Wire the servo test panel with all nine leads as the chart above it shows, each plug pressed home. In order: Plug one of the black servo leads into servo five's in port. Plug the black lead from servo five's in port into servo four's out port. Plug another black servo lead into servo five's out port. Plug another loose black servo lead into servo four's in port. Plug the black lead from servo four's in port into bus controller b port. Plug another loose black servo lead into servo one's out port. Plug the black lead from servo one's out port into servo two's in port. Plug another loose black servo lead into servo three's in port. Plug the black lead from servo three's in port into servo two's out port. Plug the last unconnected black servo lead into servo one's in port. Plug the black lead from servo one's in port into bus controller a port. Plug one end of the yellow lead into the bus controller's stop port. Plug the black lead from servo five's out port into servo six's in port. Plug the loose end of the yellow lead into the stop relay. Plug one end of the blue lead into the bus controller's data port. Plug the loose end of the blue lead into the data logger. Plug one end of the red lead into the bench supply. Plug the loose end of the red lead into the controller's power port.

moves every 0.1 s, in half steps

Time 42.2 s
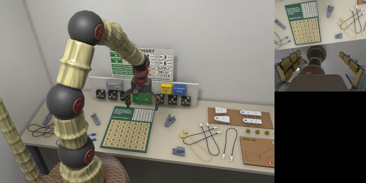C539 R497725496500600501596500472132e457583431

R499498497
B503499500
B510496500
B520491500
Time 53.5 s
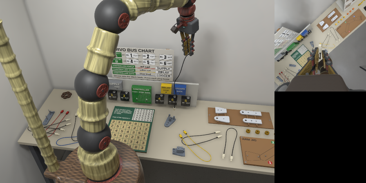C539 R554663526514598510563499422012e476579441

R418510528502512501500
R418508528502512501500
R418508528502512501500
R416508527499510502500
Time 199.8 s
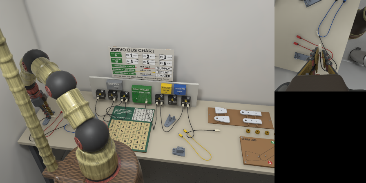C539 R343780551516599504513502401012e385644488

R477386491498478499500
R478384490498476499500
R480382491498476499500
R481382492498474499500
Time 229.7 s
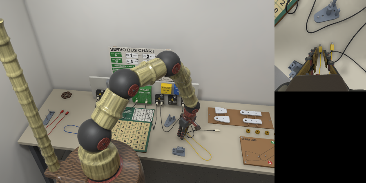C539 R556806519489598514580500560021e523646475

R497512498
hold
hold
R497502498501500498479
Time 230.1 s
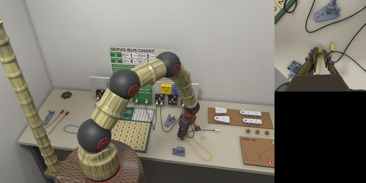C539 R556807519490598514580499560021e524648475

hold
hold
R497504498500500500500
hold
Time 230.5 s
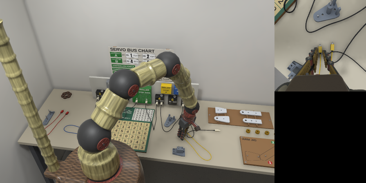C539 R556807518490599514580500560017e524648475

hold
hold
hold
hold
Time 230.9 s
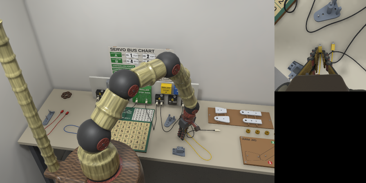C539 R556808518490599514580500560012e524648475

hold
R500488500
R502464497
R508432491500502500500
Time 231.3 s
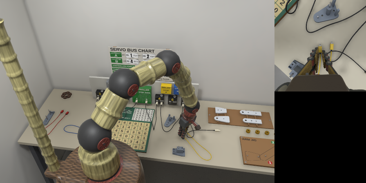C539 R557804518491598515580499560012e523646474

R514408483500506500500
R520398478500508500500
R525394474500510500500
R530390474499512502500
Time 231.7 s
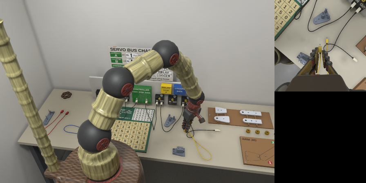C539 R561786514492598516583498556012e520630467

R531388475499512502500
R530386474497512501500
R529386476497512501500
R525384478499514502500
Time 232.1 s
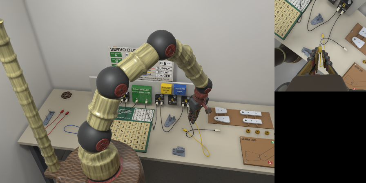C539 R568760509493598516588498547012e515615458

R521384480499516502500
R517380485499516502500
R513380487497514501500
R510380490499514502500
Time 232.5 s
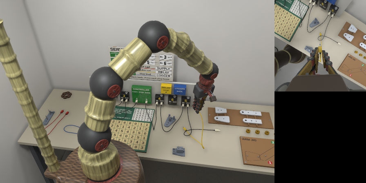C539 R572736506495598517593498537012e508602451

R507380490499516502500
R507380490499516502500
R508378491499516502500
R507380493499516502500
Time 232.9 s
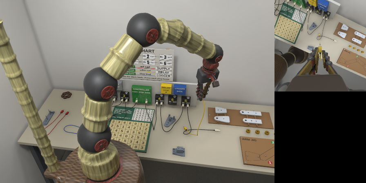C539 R574712504496598518597499526012e500592444

R507380493499518502500
R506380492499518502500
R507378490500516500500
R507380490498516499500
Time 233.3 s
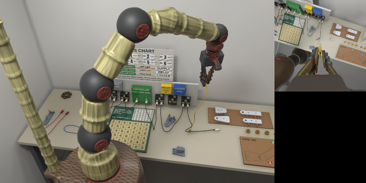C539 R575688503498598518599499514012e493585439

R508378491499516502500
R500384493499516502500
R489388495500514500500
R466406501500514500500
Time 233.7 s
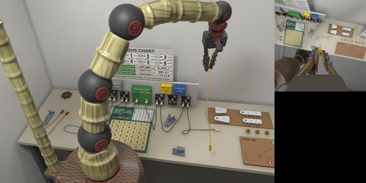C539 R575665502500598518600499503012e487581435

R441432508500514500500
R423466513499512502500
R418488517499510502500
R421502516499510502500
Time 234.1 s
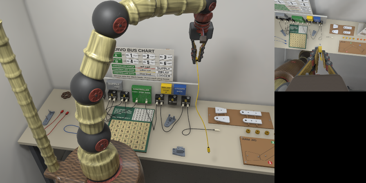C539 R560659505502598517600499494012e476577431

R425510514500510500500
R425510514500508500500
R422508515502508501500
R420508513502508501500
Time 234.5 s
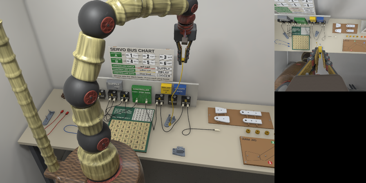C539 R544662508503598517599499487012e467575427

R423510513502508501500
R423508513499508502500
R425508514499508502500e476490489
R424510516502508501500
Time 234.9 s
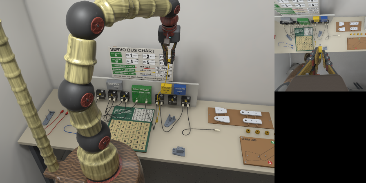C539 R529664512504599517598499481012e460573423

R425510514502508501500
R424510511501508503500
R425508514499506502500
R427510515500504500500
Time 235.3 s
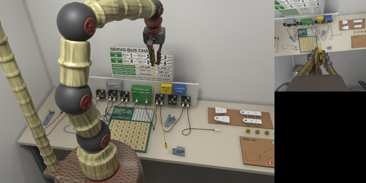C539 R513667515505599516597499476012e454572419

R427510515
R427508515
R426508512501500503500
R426510512
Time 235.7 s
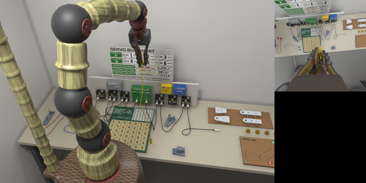C539 R498670519505598517597499475012e452572416

R426510512
R428510513
R432508514
R442508511
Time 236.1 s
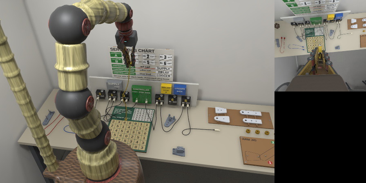C539 R482672522505599516597499476012e450572415

R454504507
R468502505
R480500501
R491514499
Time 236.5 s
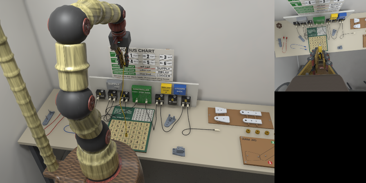C539 R476674524505598517597500476012e450572415

R498538499
R503568502
R505592511
R505582511
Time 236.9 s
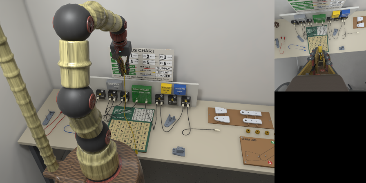C539 R476689526504599516597500476012e452574422

R502544504
hold
hold
hold
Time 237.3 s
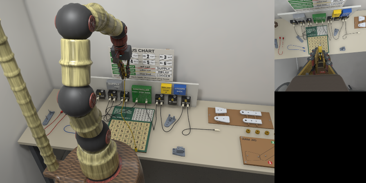C539 R476692526504598517597500476012e452574424

hold
R504500501
R507500500
hold
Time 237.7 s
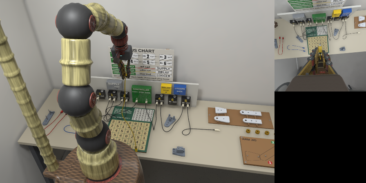C539 R477693526504599517597500476012e453575425

hold
R502496497
hold
hold
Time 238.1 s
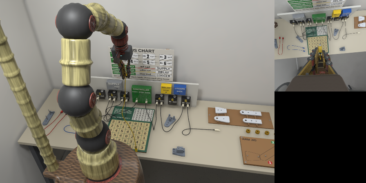C539 R477692526504598517597500476012e453575425

R508538520
R514576546
R521594568
R523584579
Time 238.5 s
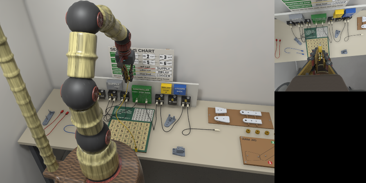C539 R479705535504599516597500476012e456578439

R523578579503498499500
R523576576
R522578574506498499500
R521582572504498501500
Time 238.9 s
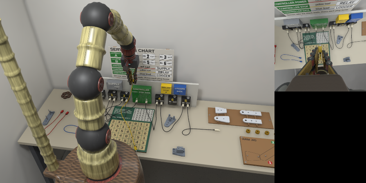C539 R484724554504599516597500477012e462588461

R521586572503496499500
R522588571
R520590567
R517592563504498501500
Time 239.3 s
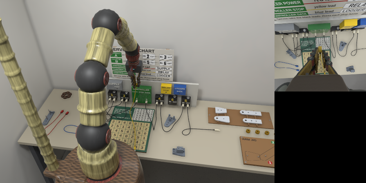C539 R488743569504599516598500479012e466602480

R515594559504496501500
R514598551
R511598544
R508594534
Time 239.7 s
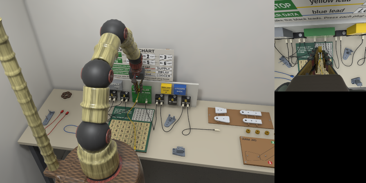C539 R491764579503599516598500480012e470618494

R506580526
R505568521
R504550515
R502538511
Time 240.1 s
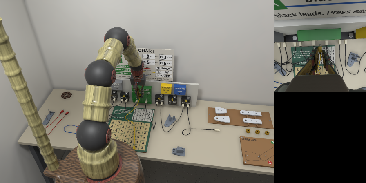C539 R492778584503598517598500480012e472631502

R503522507
R502514501
R502504501
R501500498
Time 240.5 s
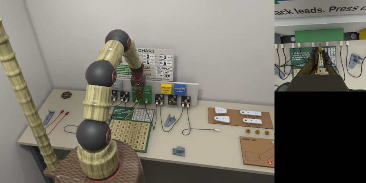C539 R492781585503598518598500480012e473634504

hold
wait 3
R501494496
hold
hold
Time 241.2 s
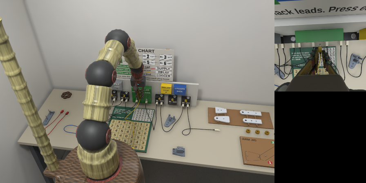C539 R492780585503598518598500480012e473634503

hold
hold
R502496501497498501500
R503496507494496501500
R505496511
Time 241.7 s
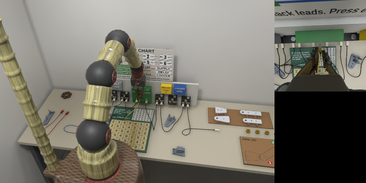C539 R492780586503599516598500481012e473635504

R505498511
R505496511
R504496512
R504496515
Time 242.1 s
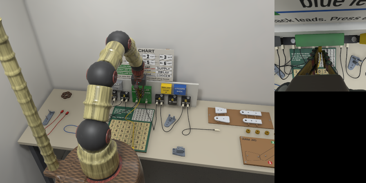C539 R493781588502599514598500482012e473637506

R505496518
R505496518
hold
R503496507
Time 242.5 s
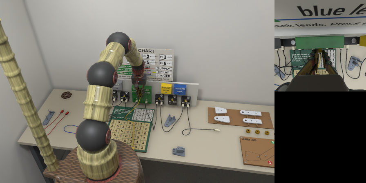C539 R493781589502599514598500482012e473638507

R502496501
hold
R501496498
hold
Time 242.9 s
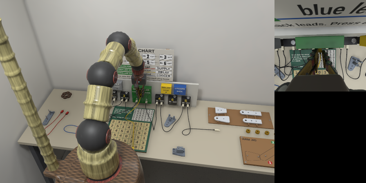C539 R493781589502599514598500482012e473638506

hold
R502496501500500500514
R502496501500500500509
hold
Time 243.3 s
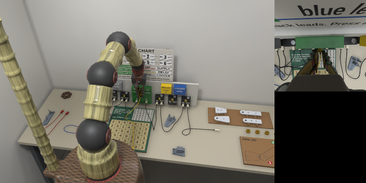C539 R493781589502599514598500482012e473638506

hold
hold
R501496498
hold
